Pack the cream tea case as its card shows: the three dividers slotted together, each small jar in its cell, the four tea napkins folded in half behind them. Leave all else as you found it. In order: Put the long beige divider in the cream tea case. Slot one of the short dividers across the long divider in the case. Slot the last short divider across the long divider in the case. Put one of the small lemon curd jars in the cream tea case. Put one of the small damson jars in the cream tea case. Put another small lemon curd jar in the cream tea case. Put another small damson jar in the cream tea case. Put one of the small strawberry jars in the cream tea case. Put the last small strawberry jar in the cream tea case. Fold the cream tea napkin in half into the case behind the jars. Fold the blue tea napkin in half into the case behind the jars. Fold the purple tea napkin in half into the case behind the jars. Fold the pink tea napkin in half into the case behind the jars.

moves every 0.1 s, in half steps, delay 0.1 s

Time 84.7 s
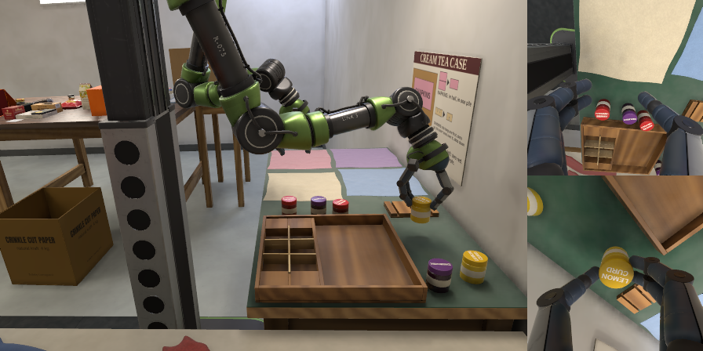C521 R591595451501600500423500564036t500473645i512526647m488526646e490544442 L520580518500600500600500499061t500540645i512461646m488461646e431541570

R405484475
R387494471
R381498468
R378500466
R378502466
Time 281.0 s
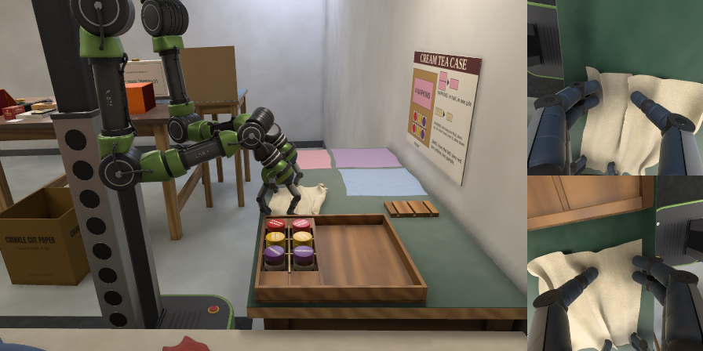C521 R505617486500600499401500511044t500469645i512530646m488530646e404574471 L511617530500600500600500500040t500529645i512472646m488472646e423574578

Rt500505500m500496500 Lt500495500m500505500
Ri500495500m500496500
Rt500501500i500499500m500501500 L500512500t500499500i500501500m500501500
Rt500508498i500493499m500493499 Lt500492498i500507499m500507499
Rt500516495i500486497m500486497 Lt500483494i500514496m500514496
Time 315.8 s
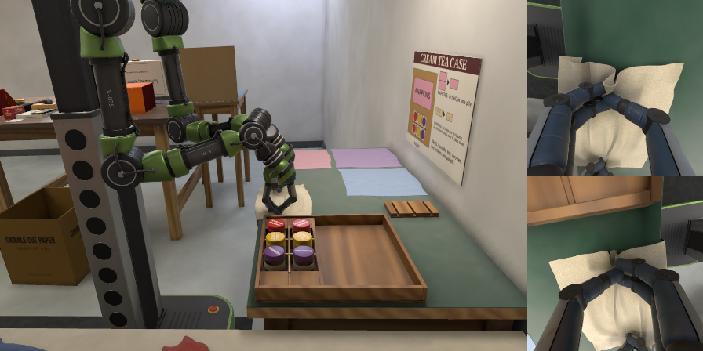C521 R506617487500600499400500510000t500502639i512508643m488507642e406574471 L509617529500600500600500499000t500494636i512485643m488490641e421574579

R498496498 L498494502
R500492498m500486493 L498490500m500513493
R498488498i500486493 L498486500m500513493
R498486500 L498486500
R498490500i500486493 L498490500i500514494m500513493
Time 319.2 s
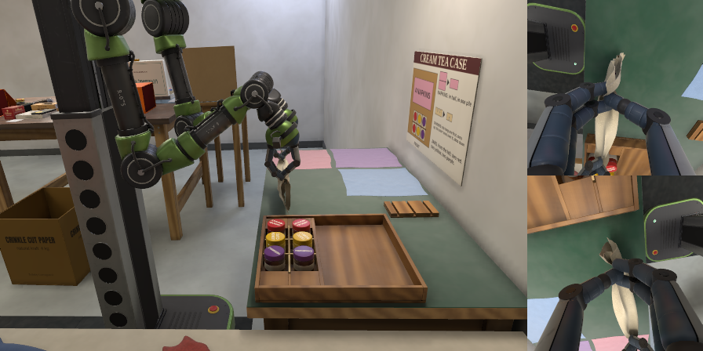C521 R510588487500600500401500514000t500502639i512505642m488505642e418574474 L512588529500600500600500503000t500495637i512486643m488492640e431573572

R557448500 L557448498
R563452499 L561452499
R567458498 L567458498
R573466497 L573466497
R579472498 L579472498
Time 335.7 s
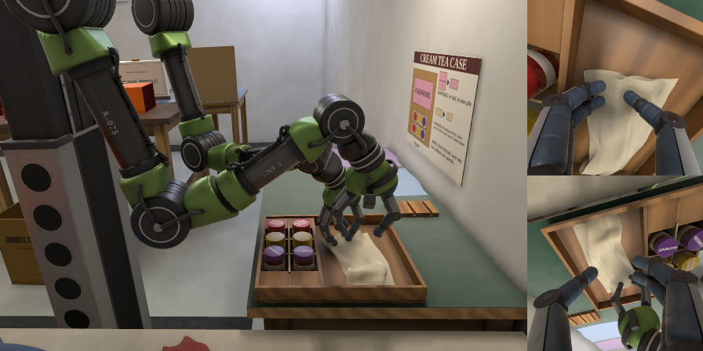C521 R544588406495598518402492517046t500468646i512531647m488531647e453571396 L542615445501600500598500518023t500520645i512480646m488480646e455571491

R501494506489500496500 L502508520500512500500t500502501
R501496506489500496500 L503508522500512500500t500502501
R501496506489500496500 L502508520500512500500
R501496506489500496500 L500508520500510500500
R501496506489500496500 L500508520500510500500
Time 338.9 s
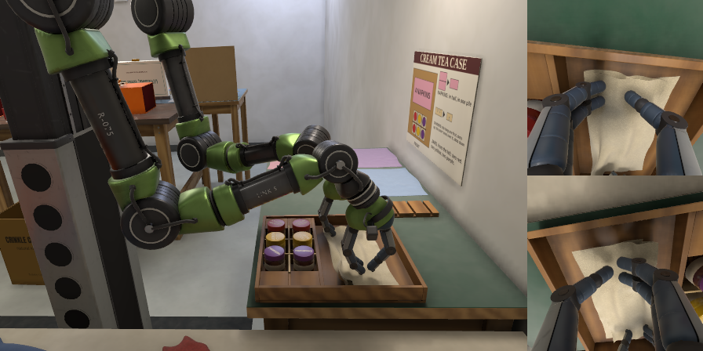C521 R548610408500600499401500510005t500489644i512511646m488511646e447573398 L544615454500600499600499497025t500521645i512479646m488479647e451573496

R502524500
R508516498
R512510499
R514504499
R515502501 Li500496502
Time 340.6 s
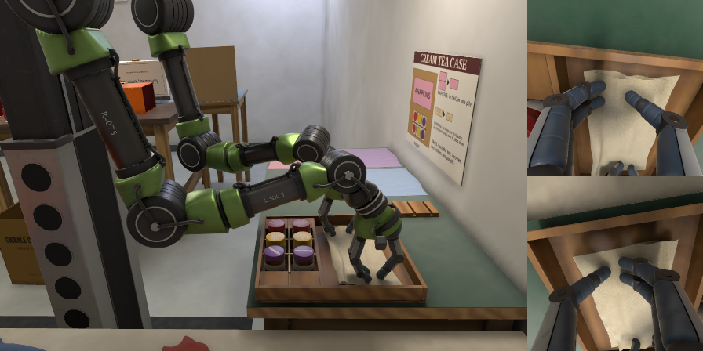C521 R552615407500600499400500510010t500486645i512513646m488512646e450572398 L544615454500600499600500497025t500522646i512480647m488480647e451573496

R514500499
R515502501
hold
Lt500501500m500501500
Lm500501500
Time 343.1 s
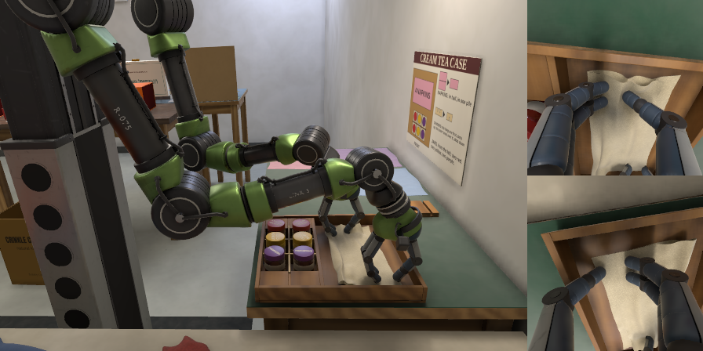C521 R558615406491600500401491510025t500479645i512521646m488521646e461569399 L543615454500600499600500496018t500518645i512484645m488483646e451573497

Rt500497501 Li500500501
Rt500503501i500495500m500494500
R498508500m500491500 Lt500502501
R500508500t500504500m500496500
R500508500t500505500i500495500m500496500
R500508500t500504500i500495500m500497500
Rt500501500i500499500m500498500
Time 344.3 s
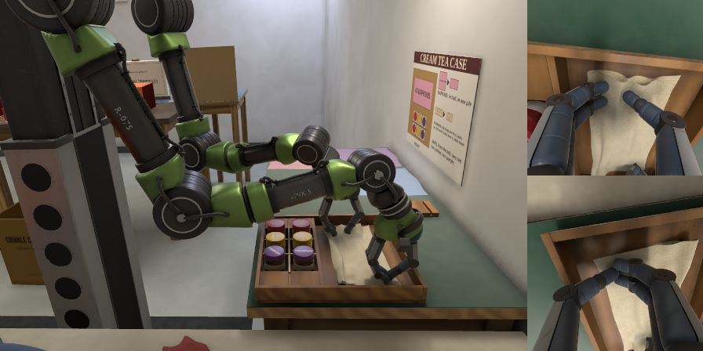C521 R559615406490600500401490510000t500497640i512505643m488504643e461568399 L543615454501600499600499497018t500519645i512484646m488483646e451573497

hold
R500498500 L498504502
R498496500t500494502i500504501 L498500502
R498492500t500495502 L498494502
R498486500t500495502i500501500 L498488502
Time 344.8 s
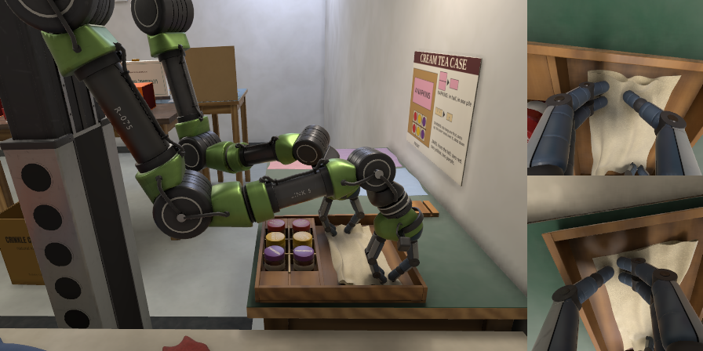C521 R559615406490600500401490510005t500489645i512511646m488511647e461568399 L543615455501600499600499496018t500519645i512484646m488483646e451573497

R498478500t500497501 L498480500
R498474500t500500499 L498476500
R498480500t500502499 L498480500t500502500i500496500m500496500
hold
Rt500501500 Lt500501500
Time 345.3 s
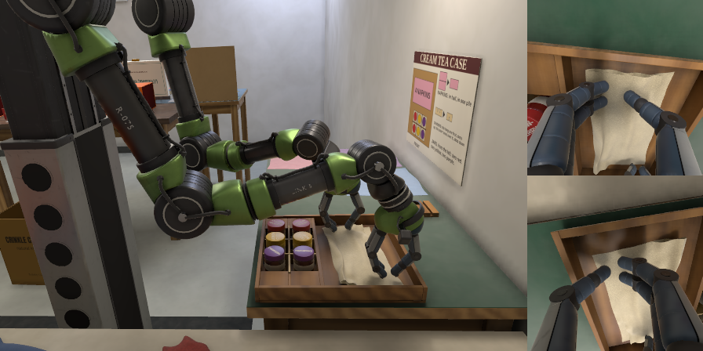C521 R559611406490600500401490510008t500486645i512512647m488512647e462568399 L543611455501600499600499496022t500521646i512482646m488482646e451573496

L498500500
hold
hold
R498494500t500493500i500507500m500507500 L500492500t500507500i500493500m500493500
R498486502500502498500t500485500i500515500m500515500 L504482501t500510500i500489500m500490500
R498474502499502494500t500482500i500518500m500518500 L511464502t500509500
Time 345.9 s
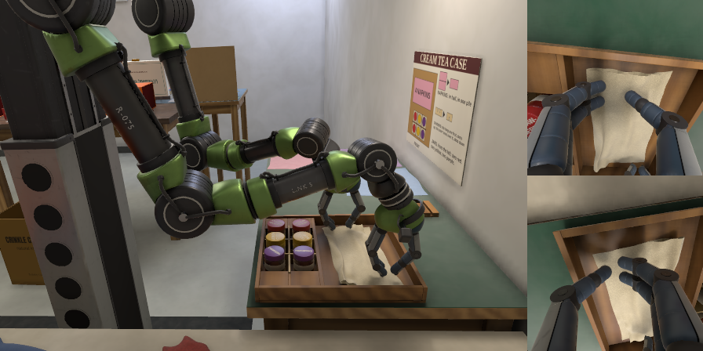C521 R559610406490600500401490510010t500486645i512513647m488513647e462568399 L543611455500600499600500496027t500523646i512479646m488478646e451573496

R501466504498502492500 L517452503500498500500
R503454503500502490500 L531440504i500498500
R509448506499502488500 L546438505500496500500
R525448511499504488500 L571450505
R544456515500504490500 L591466505500496500500
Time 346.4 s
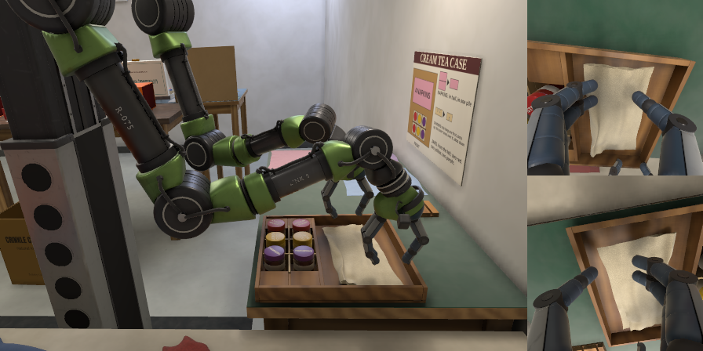C521 R560602407496600500401496511046t500468645i512531647m488531647e462568399 L549600455501600499600499498045t500532646i512469647m488469646e459570493

R561470520 L610482505
R572482522499504496500 L616490506500496500500
R574490523 L614494507
R568492520 L606494506
R557494517500502500500 L589496506502498498500
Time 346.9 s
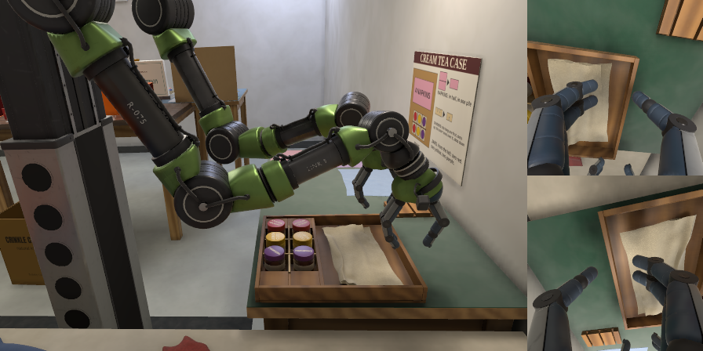C521 R572597410500600499401500514046t500468645i512531647m488531647e471564401 L569597456500600499600500500045t500532646i512469647m488469646e474564489

R546496515 L575496505
R533498511 L556498504500498498500
R524498507500502498500 L539498502
L523498501
R507498503
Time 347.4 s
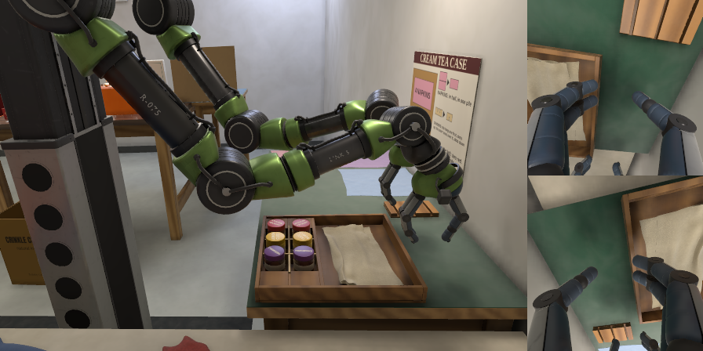C521 R581596413499600499401500515046t500468645i512531647m488531647e480559403 L584596457500600500600500501045t500532646i512469647m488469646e486557486

R500500502
hold
hold
B500501500
B500505500
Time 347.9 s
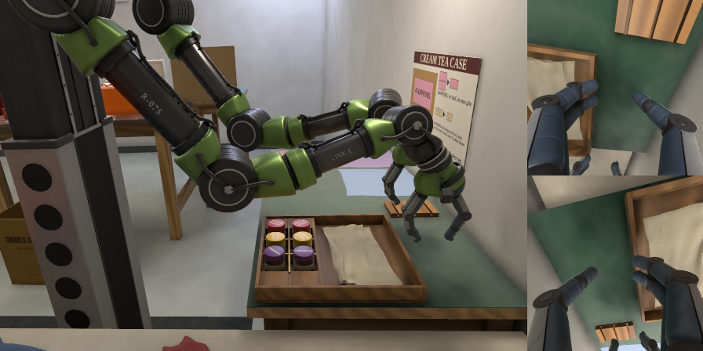C521 R582596413500600499401500515046t500468645i512531647m488531647e480558403 L585596457500600499600500501045t500532646i512469647m488469646e487556486

B500513500
B501522500
B501532501
B501541501
B501548501
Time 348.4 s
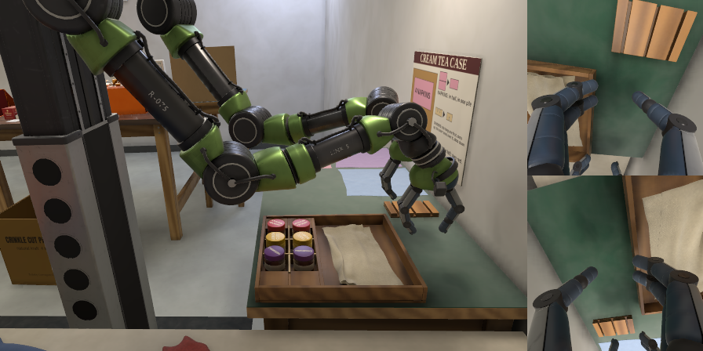C521 R583596424500600500401500515046t500468645i512531647m488531647e481558412 L586596468500600500600500501045t500532646i512469647m488469646e488556495

B502554500
B502560501
L498500500 B502564501
B502567501
B502569501
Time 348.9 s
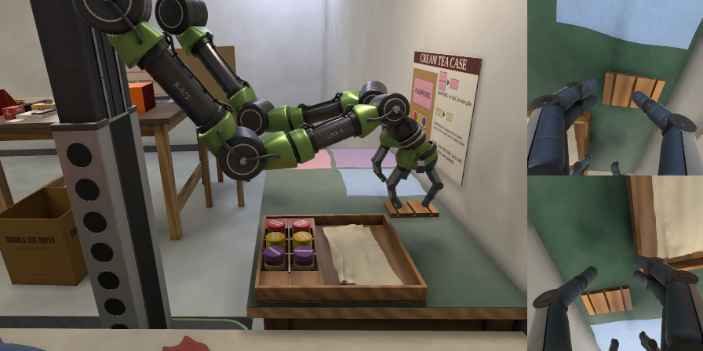C521 R586596459500600499401500515046t500468645i512531647m488531647e485558449 L589596503500600500600500502045t500532646i512469647m488469646e491556532

B502570501
B502569501
B502567501
B502563501
B502558500
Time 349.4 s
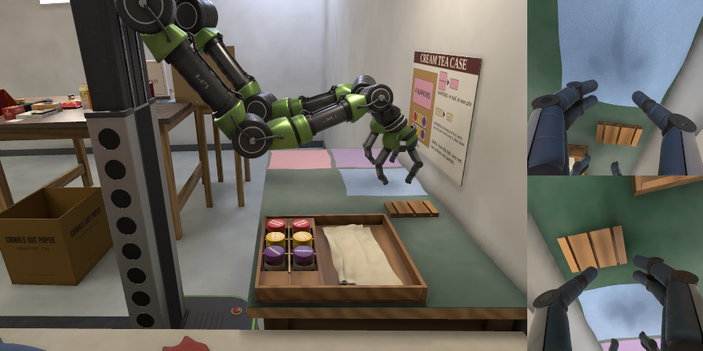C521 R589596493500600499401500514046t500468645i512531647m488531647e487558478 L592596537500600499600500502045t500532646i512469647m488469646e493556561

B502552500
B501545501
B501537501
B501529501
B501520500
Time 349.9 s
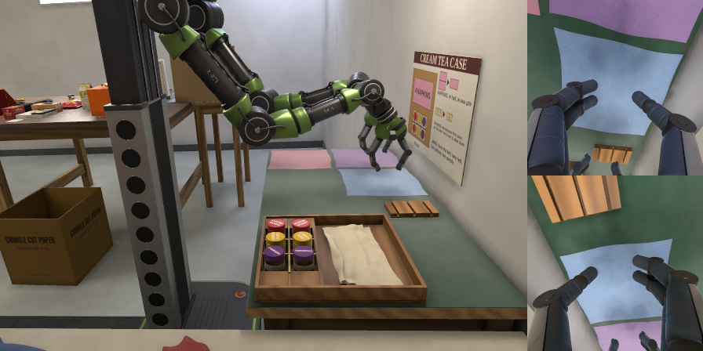C521 R591596519500600499401500514046t500468645i512531647m488531647e490558508 L594596563500600499600500502045t500532646i512469647m488469646e496556591

B500510500
hold
hold
hold
hold
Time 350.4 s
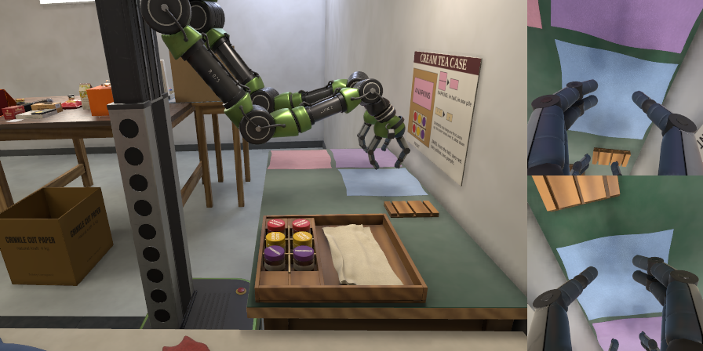C521 R591596521500600499401500514046t500468645i512531647m488531647e490558510 L594596565500600500600500502045t500532646i512469647m488469646e496556593

hold
hold
hold
hold
hold
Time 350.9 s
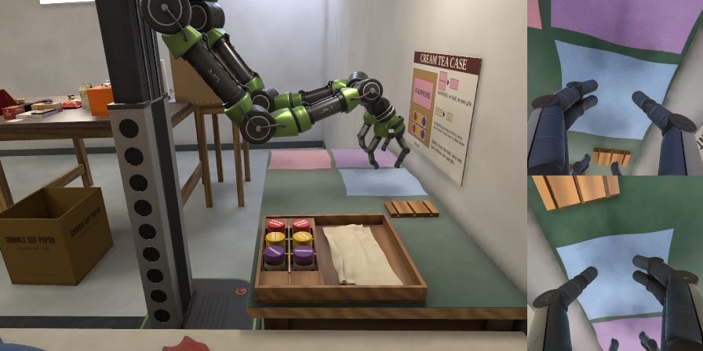C521 R591596521500600499401500514046t500468645i512531647m488531647e490558510 L594596565500600499600500502045t500532646i512469647m488469646e496556593

hold
hold
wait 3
R498508500 L498508500
R498518502 L498518502
R498534502 L501534504500502500500
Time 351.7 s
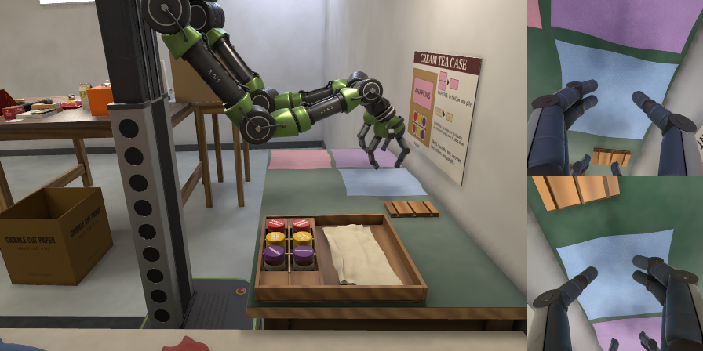C521 R592596521500600499401500514046t500468645i512531647m488531647e490558510 L594596565500600499600500502045t500532646i512469647m488469646e496556593

R499546504 L501546506
R499558506 L501558506500504500500
R499566506 L501566506
R499564506 L501564506
R499558504 L501558506500502500500
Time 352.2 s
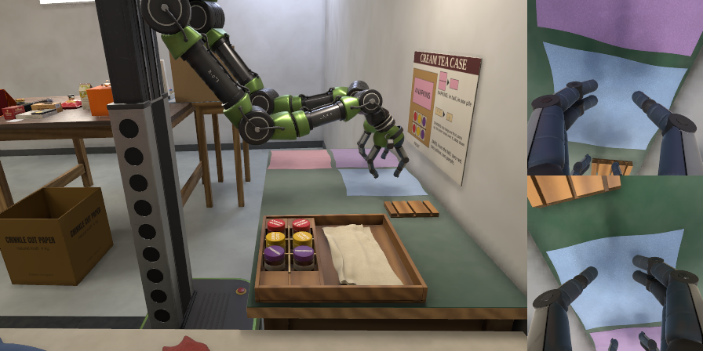C521 R592605522500600499401500514046t500468645i512531647m488531647e489559510 L595605566500600500600500501045t500532646i512469647m488469646e495557594

R499546504 L501546504
R498536502 L500536502500502498500
R498528500 L500528500
R498524500 L498524500
R498522500 L498522500
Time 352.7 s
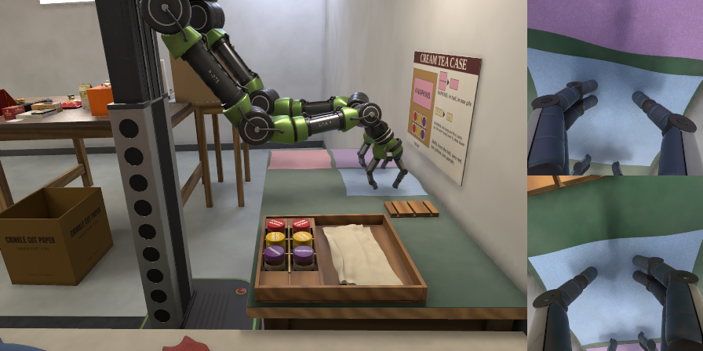C521 R592614522500600499401500514046t500468645i512531647m488531647e489559510 L596614566500600500600500499045t500532646i512469647m488469646e495557594

R500520500 L498520500
R498514500 L498516500
R498512500
L498510500
hold
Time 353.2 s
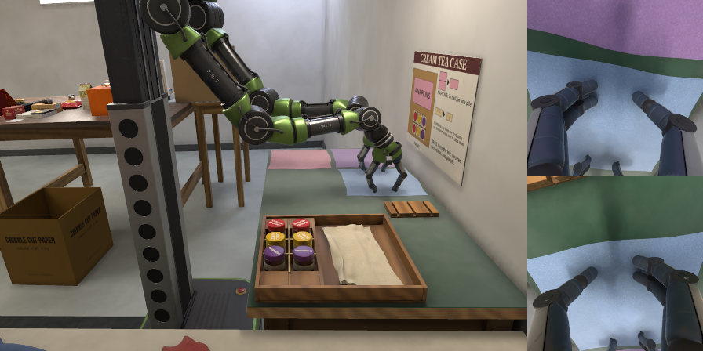C521 R592617522500600499401500514046t500468645i512531646m488531646e489559510 L595617567501600500600499499045t500532646i512469646m488469646e496557594

Lm500499501
Lt500501500i500500501
Rt500512501
hold
Rt500512500
Rt500515498 L496510501500500500500
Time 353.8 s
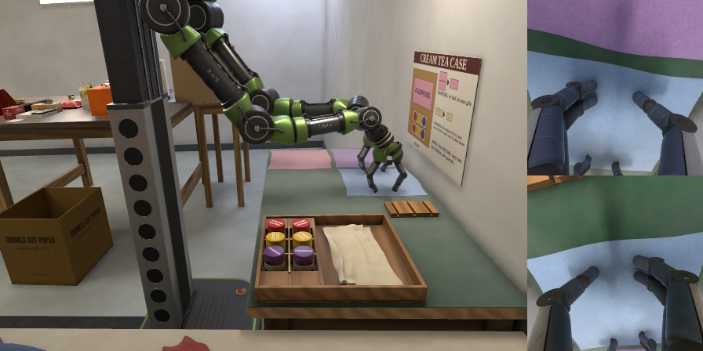C521 R593616522501600499401501514042t500472647i512531646m488532647e489558510 L596616567500600499600500499046t500532646i512468646m488469647e496556594

Rt500516498
Rt500515498
Rt500507499 Li500501501
Lt500499500
hold
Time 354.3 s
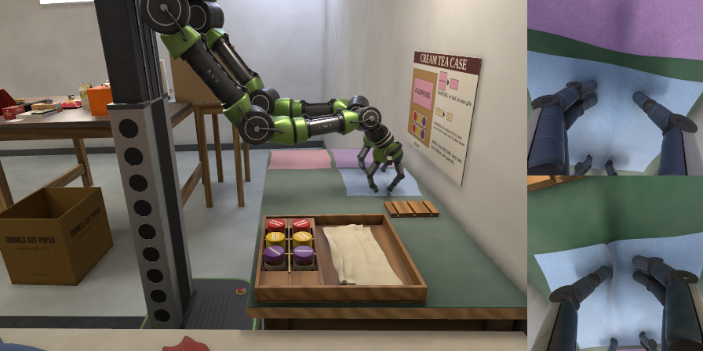C521 R593616522501600499401501514028t500486646i512530646m488531646e489559510 L596616567500600499600500499046t500532646i512469647m488469647e496556594

Rt500501500
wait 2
Lt500489501
hold
Lt500488500
Lt500486499
Lt500487499
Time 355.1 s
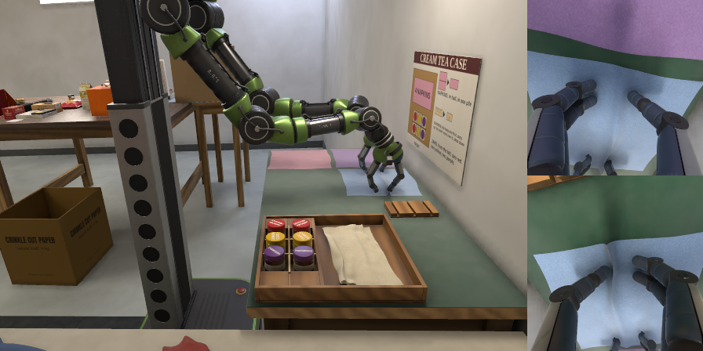C521 R593616522501600499401501514028t500486646i512530646m488531646e489559510 L596616567501600500600499499039t500524647i512468647m488468647e496556594

hold
hold
Lt500496499
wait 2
Rt500505500i500496500m500496500 Li500506499m500506499
hold
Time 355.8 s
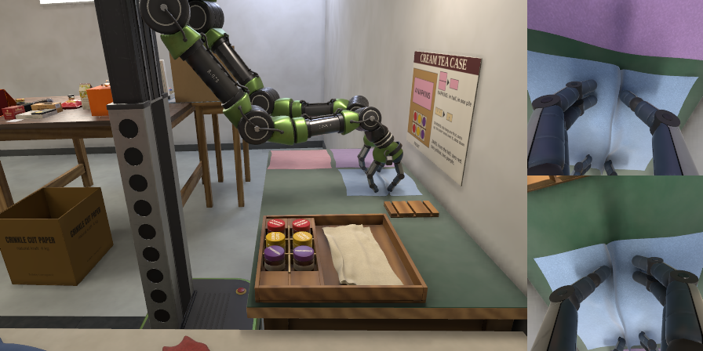C521 R592616522501600499401501514028t500486646i512530646m488531646e489559510 L596616567501600500600499499029t500515646i512468647m488469647e496556594

Rt500501499i500496500
Rt500500499i500496500m500496500 Li500505500m500505500
Ri500496500m500496500 Li500505500
Ri500496500m500496500 Li500505500m500504500
Rt500501500i500496500m500496500 Li500505500m500504500
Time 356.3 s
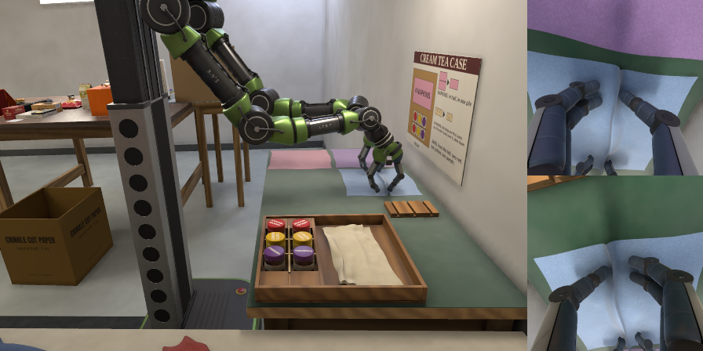C521 R592616522501600499401501514024t500485646i512525646m488526646e489559510 L596616567501600499600499499023t500515646i512472647m488476646e496557594

Rt500501500i500496500m500496500 Li500505500m500504500
Ri500495500m500496500 Li500506499m500504500
Ri500496500m500495500 Lm500504500
Rt500501500i500496500m500499500 Li500501499m500504500
Ri500496500m500500501 Li500498500m500504500
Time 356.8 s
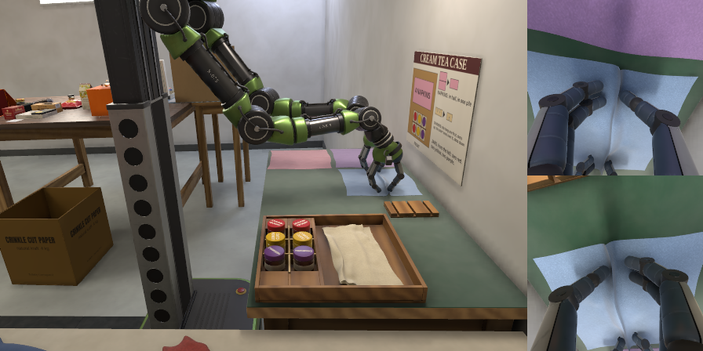C521 R592616522501600499401501514021t500485646i512520646m488526647e489559510 L596616567501600499600499499017t500514646i512477646m488483646e496557594

Ri500496500 Lm500504500
Ri500496500 Lm500504500
Ri500496500 Lm500504500
Ri500496500 Lm500504500
Ri500496500 Lm500504500
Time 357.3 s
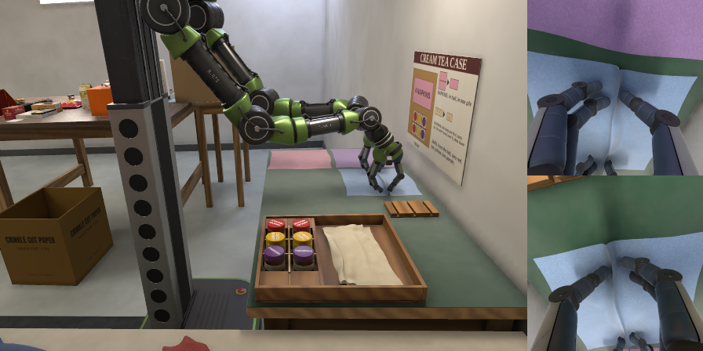C521 R592616522501600500401501514018t500485646i512514646m488526647e489559510 L596616567501600499600499499015t500514646i512475646m488488646e496557594

Ri500495500 Lm500504500
R496508499i500495500 L494508501m500505500
R496506499i500495500 L494506501m500505500
Ri500495500 Lm500505500
Ri500495500 Lm500505500
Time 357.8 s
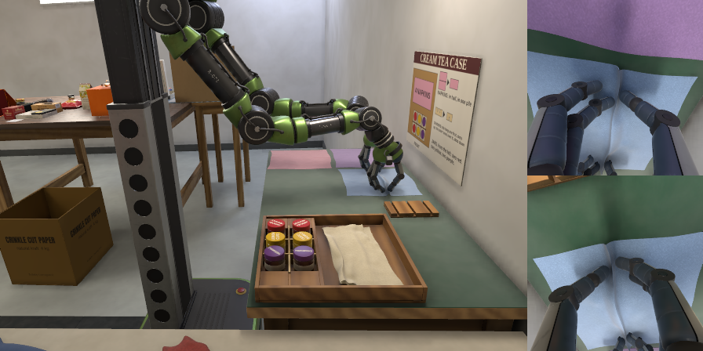C521 R592616522500600500401501514015t500485646i512508647m488526647e489559510 L596616567501600499600499499012t500514646i512475646m488494647e495557594

Ri500495500 Lm500505500
Ri500495500 Lt500495498i500503500m500503499
Rt500504498i500498499m500496499 Lt500486494i500510498m500508496
Rt500513495i500492496m500489497 Lt500479489i500516495m500513492
Rt500520491i500487493m500483495 L498504500t500480490i500517495m500514492
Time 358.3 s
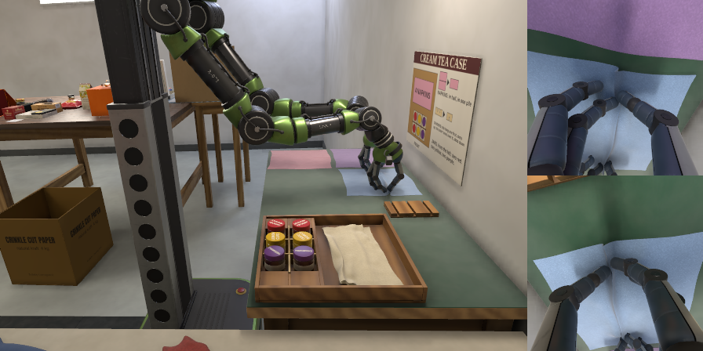C521 R592616522500600500401500514009t500487645i512502646m488525646e489559510 L595617567500600499600500499004t500509644i512478646m488498646e495557594

Rt500519490i500486492m500482494 Lm500515492
Rt500517491i500485492m500488496
Rt500515492i500484492 Lt500483491m500516492
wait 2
R498498500i500483492 L498498500m500517492
R498494500 L498494500
R498492498 L498492500i500504499
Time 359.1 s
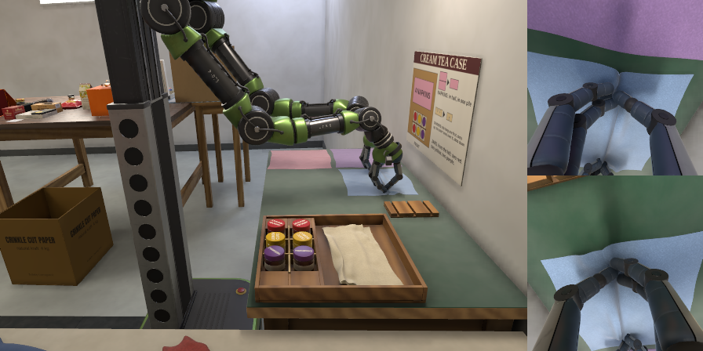C521 R592617523500600499401500514000t500495642i512502646m488509642e489559510 L595617567500600499600500499000t500506643i512490642m488498646e495557594

R498494498
Rm500496499
Rt500515492 Lt500483491
hold
Li500505498
Rt500511495i500487494m500499500 Lt500487493i500502499m500513493
Rt500494501i500506499m500510503 Lt500505499i500491502m500495499
Rt500475503i500522501m500523504 Lt500521502i500478504m500477501
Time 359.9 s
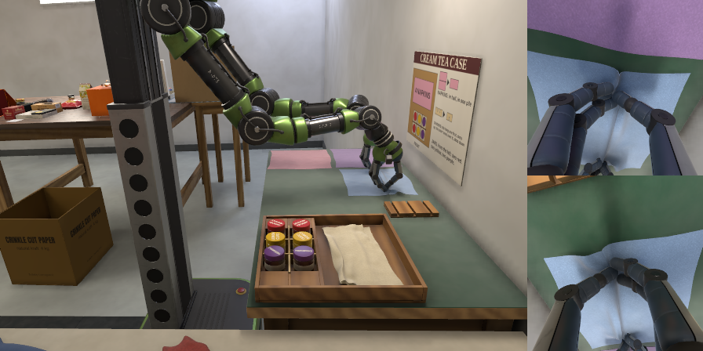C521 R592616522500600499401500514000t500495642i512502646m488509642e489559510 L596616566500600499600500499000t500506643i512490643m488497646e495557594

Rt500468503i500529501m500525503 Lt500527503i500475503m500471501
Rt500472502i500525501m500520502 Lt500528503i500481502m500475501
Rt500485501i500519500 Lt500517501m500482500
Rt500494500 Lt500508500
hold
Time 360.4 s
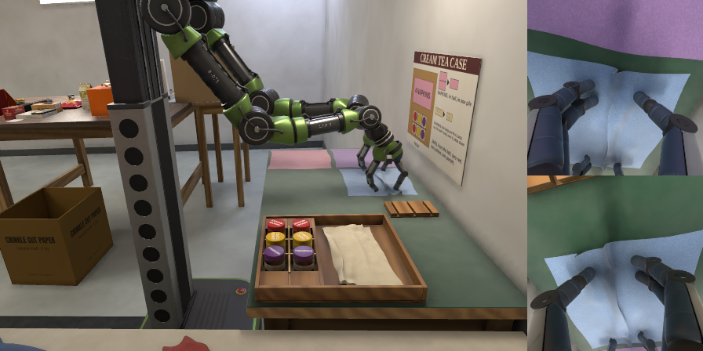C521 R592616522500600499401500514053t500463645i512531647m488535647e489559510 L596616567500600500600500499052t500536646i512465647m488468647e495557594

hold
hold
R494500501 L494500501
R486500501 L486502501
R478502501 L478502501
R472502502t500501500 L472502502
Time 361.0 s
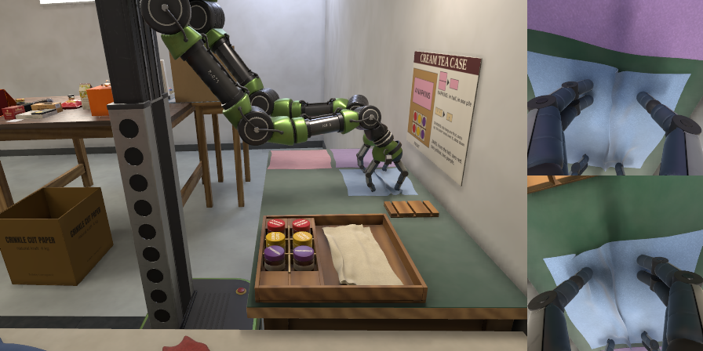C521 R591616522500600499401500514058t500461645i512537647m488537647e487560510 L595616567500600499600500499057t500538646i512463647m488463647e494558595

R472504502 L470502502
R476504501 L474504501
R480508500 L480508500
R486510501 L488512501
R492512500 L492510502
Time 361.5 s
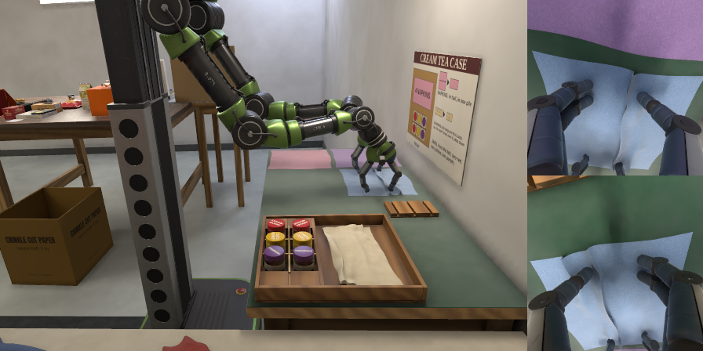C521 R587616523500600499401501514058t500462645i512537647m488537647e484562510 L590616567500600499600500499057t500538646i512463647m488463647e490560595

hold
Ri500501500
R496510501 L496508501
Ri500502500m500502500 Li500498500m500498500
hold
Rt500511500 Li500497501
Rt500510502 Lm500497501
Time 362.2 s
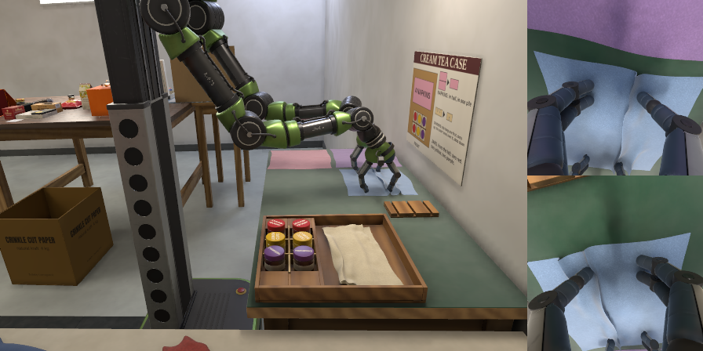C521 R586617523500600499401500514057t500462645i512536646m488536646e484562510 L590617567500600499600500499057t500538646i512464646m488464646e490560595

Rt500510502 Li500497501
Rt500511501
Rt500514500 Li500497501
Rt500515499i500501500 Li500496501
Rt500516498
